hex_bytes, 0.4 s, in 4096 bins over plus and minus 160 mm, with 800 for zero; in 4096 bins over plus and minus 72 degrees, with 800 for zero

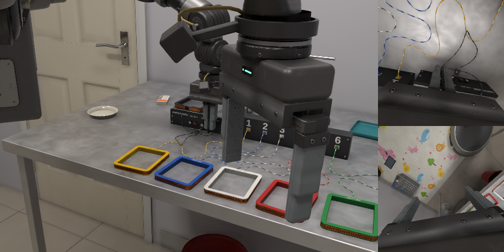R 73 186 338, -1 100 0, -38 0 93, 110. L 64 404 1026, 0 100 0, -88 0 48, 6. Base. Camera 444, 0 37 93, 100 -1 0

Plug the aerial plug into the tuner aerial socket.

8008008008008008000007B38057FC800800800FFF800800800
